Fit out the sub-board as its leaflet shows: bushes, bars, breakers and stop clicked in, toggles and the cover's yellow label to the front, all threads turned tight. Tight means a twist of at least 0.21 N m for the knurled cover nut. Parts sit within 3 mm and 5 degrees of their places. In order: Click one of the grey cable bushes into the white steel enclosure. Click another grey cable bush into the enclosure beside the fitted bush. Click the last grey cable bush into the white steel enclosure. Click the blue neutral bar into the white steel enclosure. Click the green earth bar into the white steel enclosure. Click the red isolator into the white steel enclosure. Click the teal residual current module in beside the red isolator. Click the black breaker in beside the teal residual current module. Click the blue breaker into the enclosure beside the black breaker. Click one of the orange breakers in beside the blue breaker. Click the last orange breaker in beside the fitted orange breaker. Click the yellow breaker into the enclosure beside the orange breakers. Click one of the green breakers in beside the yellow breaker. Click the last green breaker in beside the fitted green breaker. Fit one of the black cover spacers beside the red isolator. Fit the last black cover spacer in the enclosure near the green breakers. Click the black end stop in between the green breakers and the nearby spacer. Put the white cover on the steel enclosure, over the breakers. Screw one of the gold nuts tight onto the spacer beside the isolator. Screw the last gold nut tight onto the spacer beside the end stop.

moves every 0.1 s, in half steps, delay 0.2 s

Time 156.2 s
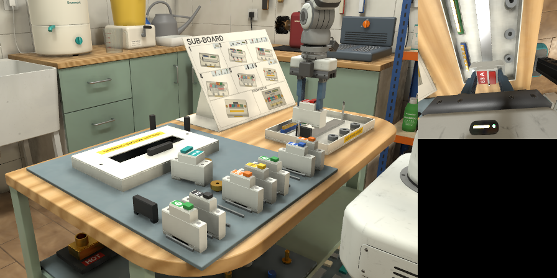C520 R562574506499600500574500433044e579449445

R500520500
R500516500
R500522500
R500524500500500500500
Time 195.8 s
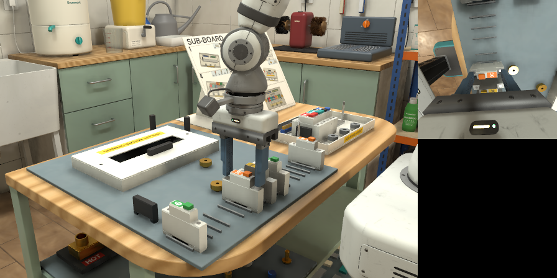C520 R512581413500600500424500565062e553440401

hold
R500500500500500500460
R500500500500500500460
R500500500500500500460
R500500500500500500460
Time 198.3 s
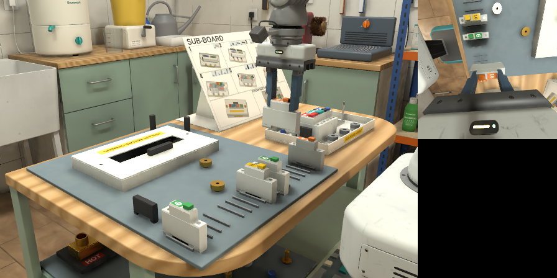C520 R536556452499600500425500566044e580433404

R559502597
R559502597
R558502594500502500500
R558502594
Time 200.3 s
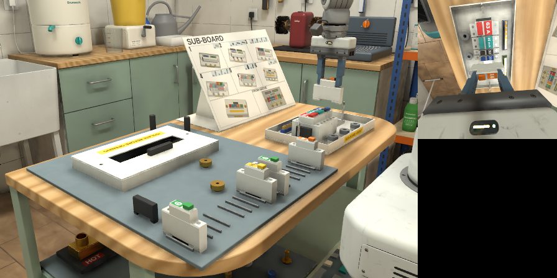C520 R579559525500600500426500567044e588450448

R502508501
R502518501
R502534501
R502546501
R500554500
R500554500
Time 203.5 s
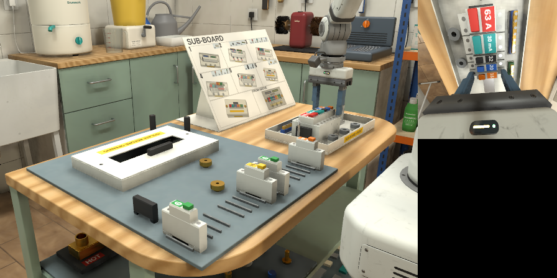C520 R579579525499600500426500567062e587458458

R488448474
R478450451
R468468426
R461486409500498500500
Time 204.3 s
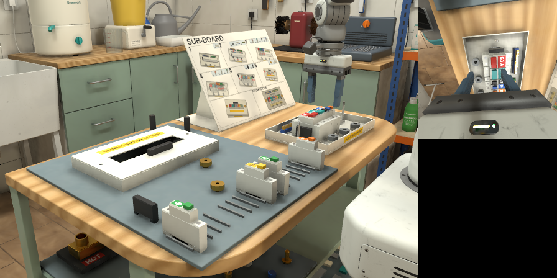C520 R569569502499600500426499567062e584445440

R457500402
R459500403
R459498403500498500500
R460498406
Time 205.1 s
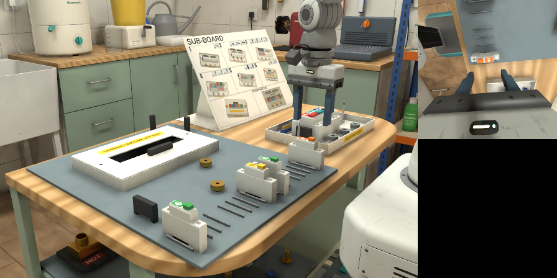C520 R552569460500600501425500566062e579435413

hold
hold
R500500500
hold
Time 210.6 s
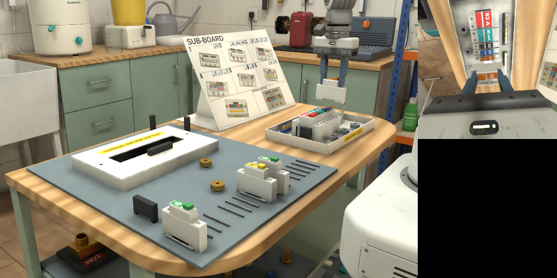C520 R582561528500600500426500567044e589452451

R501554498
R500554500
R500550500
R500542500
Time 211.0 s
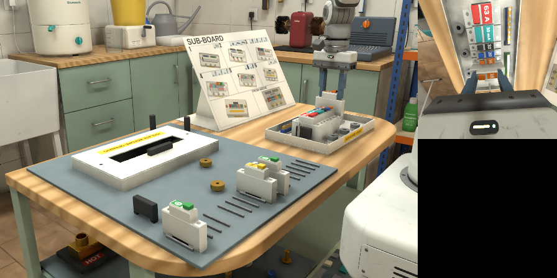C520 R582572529500600500427500568044e588457456

R501530498
R501520498
R498516499
R498522499
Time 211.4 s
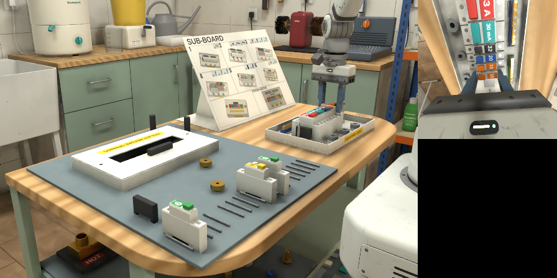C520 R582579529500600500427500568044e588459459

R498526499
R498524499
R498524499
hold
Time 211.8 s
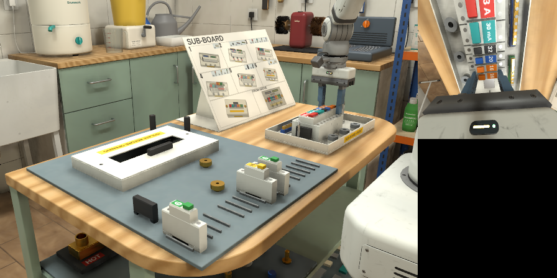C520 R582580529500600500426500568044e588460460

hold
R498516499
R498510499
R498502499
R498496499
hold
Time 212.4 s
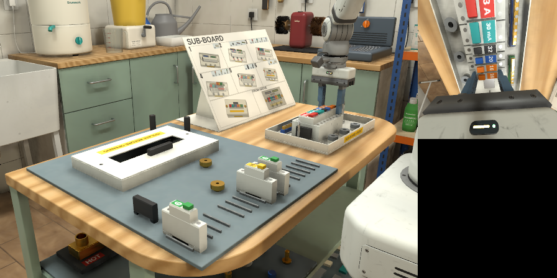C520 R582580529500600500427500568044e588460460

hold
R498496499499500502518
hold
hold
R500496500
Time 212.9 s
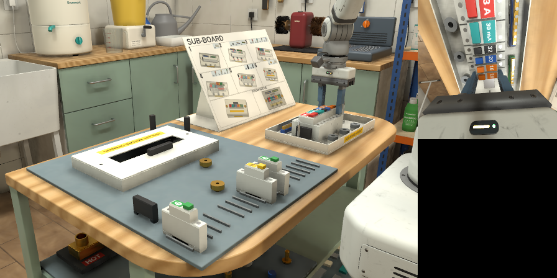C520 R582580529500600500426500568044e588460460

R502498501500500500500
R500500500
R498494499
R500480500
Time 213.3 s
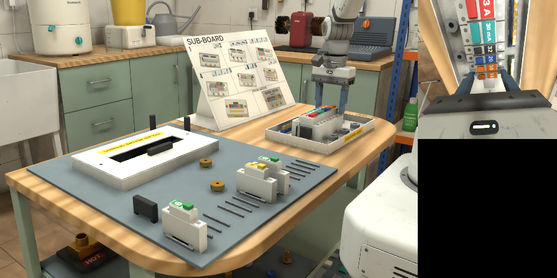C520 R582580529500600500426500568062e588460460

R494462490
R483446471
R469448446
R455470424500498500500
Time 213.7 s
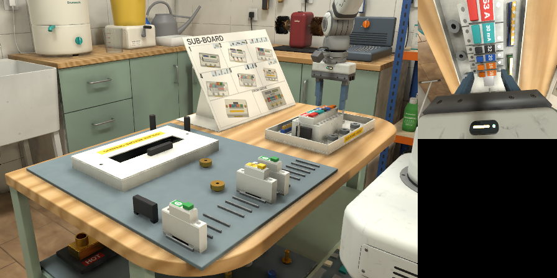C520 R582576528500600500426500568062e588458457

R447490410
R442498406
R443498404
R443498404
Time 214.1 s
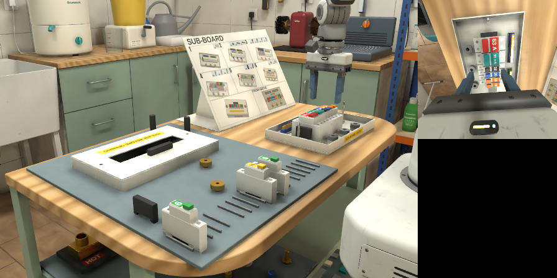C520 R571569510500600501426499567062e583446442

R443498404
R442498406
R442498406500498500500
R441500403
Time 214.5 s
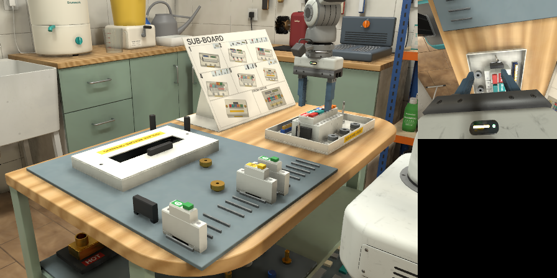C520 R559568490500600501426500567062e579440430

R441500403
R442498406497498501500
R442498406
R442500406
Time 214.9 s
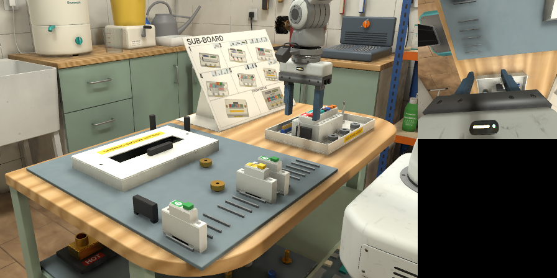C520 R547568469500600501425499566062e576437418

R440500405
R440498405
R441498403
R441498403499498502500
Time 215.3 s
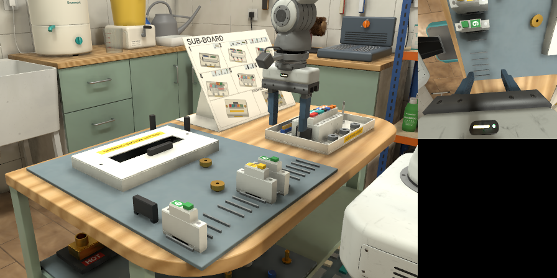C520 R535568448500600500425500566062e573435409

R443500409
R447500415
R459504435
R474514462
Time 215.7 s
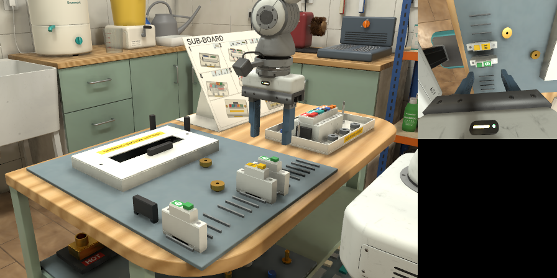C520 R523568428500600501424499565062e570434401

R488516485
hold
hold
R500500500
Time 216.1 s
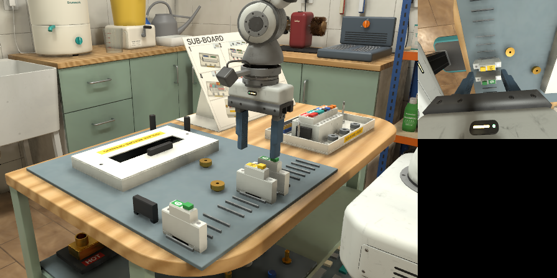C520 R519570421500600500424500565062e566435401

hold
hold
hold
R502510501
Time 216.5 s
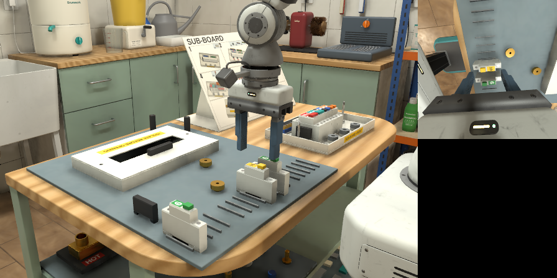C520 R519571421500600500424500565062e566435401

R502524501501500498500
R501536503
R502542501
R502536501
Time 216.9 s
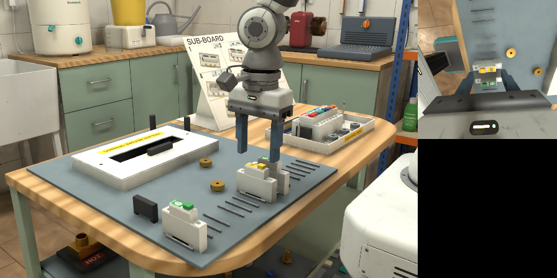C520 R519574421500600500424500565062e562437403

R500526500
R500512500
hold
hold
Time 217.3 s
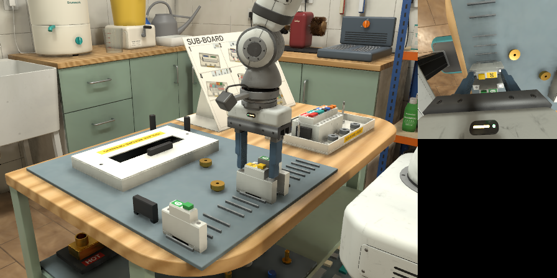C520 R519581421500600500424500565062e556439405

R500500500500500500460
R500500500498500499460
R500500500500500500460
R500500500500500500460
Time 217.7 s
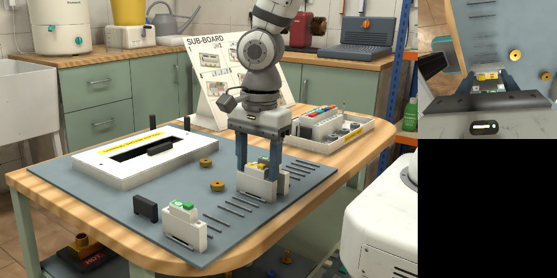C520 R519581421500600500424500565062e556439405

R500500500500500500460
R500500500500500500490
R500498500500500500490
R500488500500500500490
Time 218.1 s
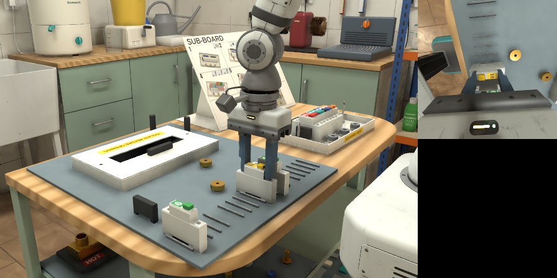C520 R519581421501600500424500565044e556439405

R500472500
R500446500
R502426501
R506416510
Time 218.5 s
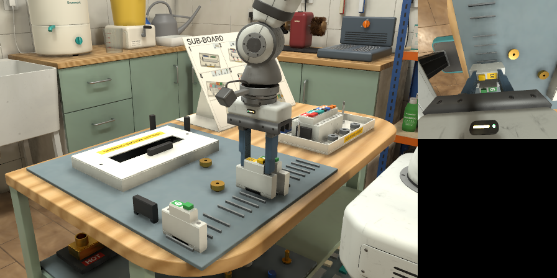C520 R519575421500600500424500565044e562437403

R512418521
R526438547
R543462571
R553482587
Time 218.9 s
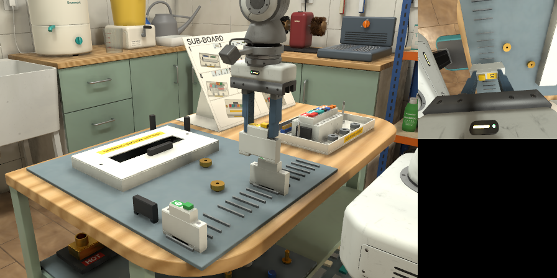C520 R521560424500600500424500565044e575433398

R557494591
R559500592
R558502594
R556502593502502501500
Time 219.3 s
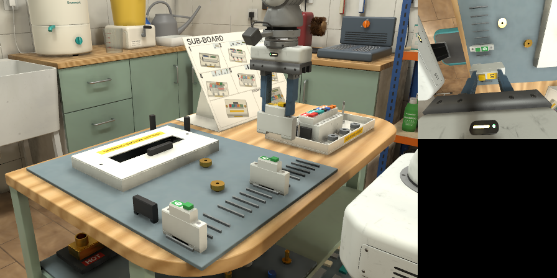C520 R532556443500600499424500565044e581432400

R556502593
R558500594
R558502594501500498500
R558502594
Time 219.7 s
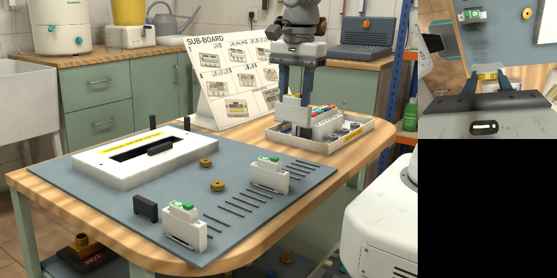C520 R544556463499600500425500566044e581433407

R558502594501502498500
R558502594
R558502594
R556502593
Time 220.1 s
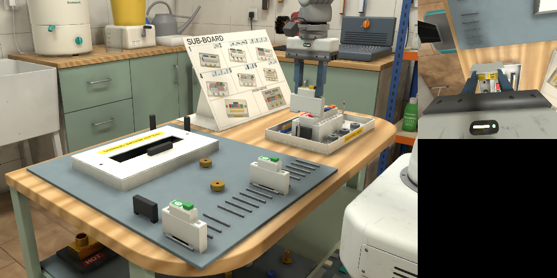C520 R557556485500600500425500567044e582436421

R556502593
R558502594
R557502596
R556502593502502501500
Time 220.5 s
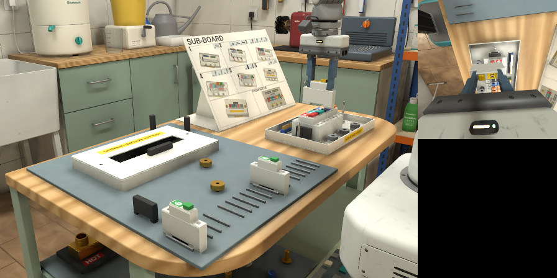C520 R568556503500600500425500567044e584440430

R555502590
R552502584
R545504574
R529512548
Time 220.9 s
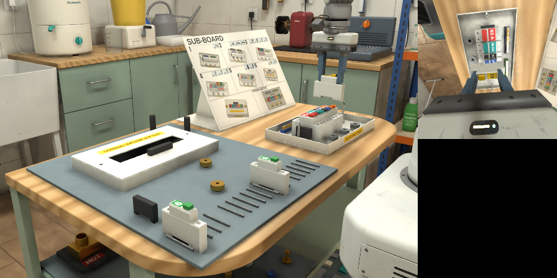C520 R581556525499600500426499567044e589449447

R513518522
R504512506
hold
R500500500
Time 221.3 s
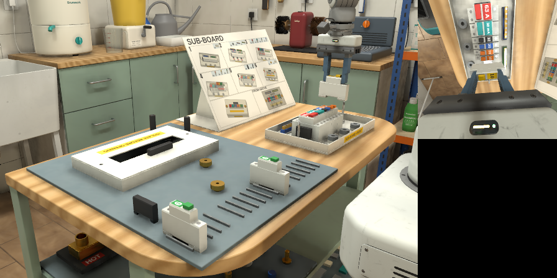C520 R585559531499600500426499567044e590453452

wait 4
R500508500
R502518501498500499500
R502534501
R500546500
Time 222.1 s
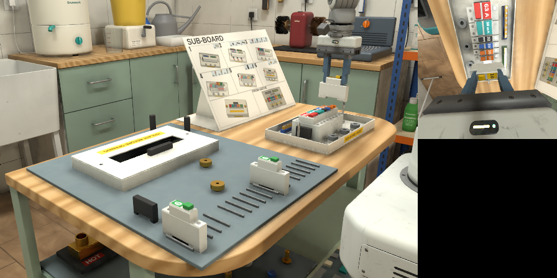C520 R585560532499600500426499567044e590453453

R500554500
R500554500
R500550500
R499542497
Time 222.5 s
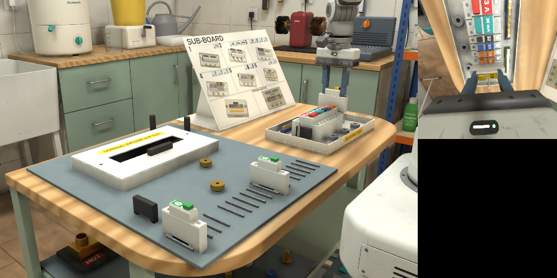C520 R585569532500600500426500567044e590457457

R499530497
R498520499500500500500
R498518499
R498522499
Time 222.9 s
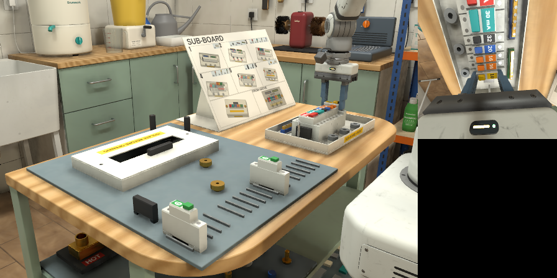C520 R585579532500600500426500567044e590461461

R498526499
R498526499
hold
hold
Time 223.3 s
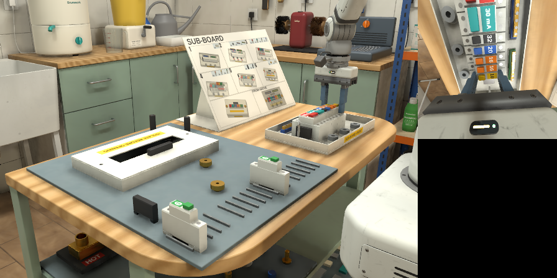C520 R585580532501600500426500567044e589462462

R498518499
R498510499
R498502499
R498496499
hold
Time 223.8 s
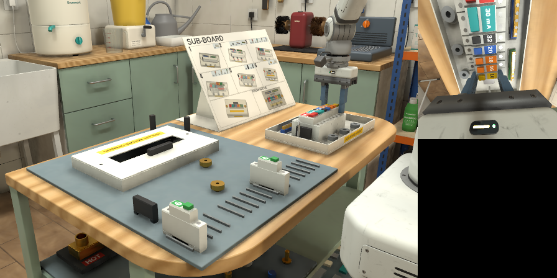C520 R585580532500600500426500567044e589462462

hold
R498496499499500502518
hold
hold
hold
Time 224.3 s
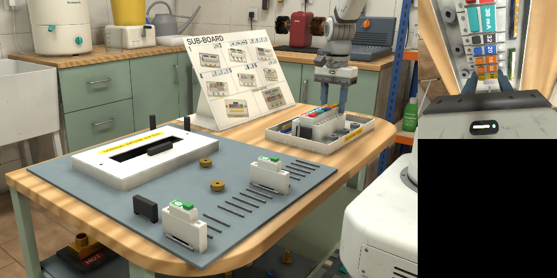C520 R585580532501600500426500567044e589462462

hold
hold
R500492500
R500482500
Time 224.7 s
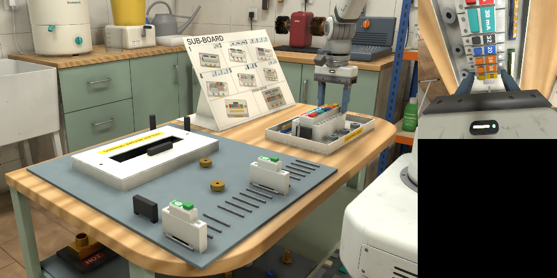C520 R585580532500600500426500567062e590462462

R496464491
R484448474
R468448453
R452468431
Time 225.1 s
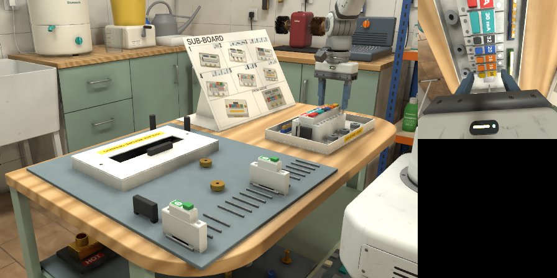C520 R585576531500600500426500567062e590460460

R443488418
R439496411
R440498410
R439500411
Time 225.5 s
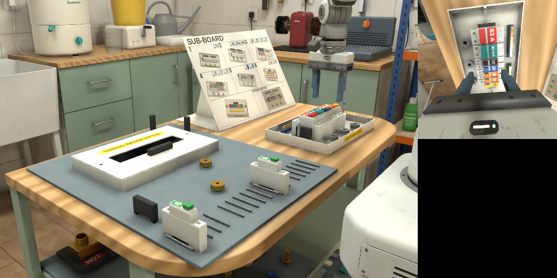C520 R574569515500600500426500567062e584448445

R439500411
R439498411
R439498411
R439498411
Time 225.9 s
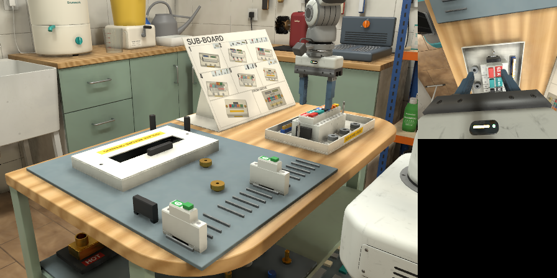C520 R561569496500600500426500567062e579442434

R439500411
R438500409
R438498410
R439498411
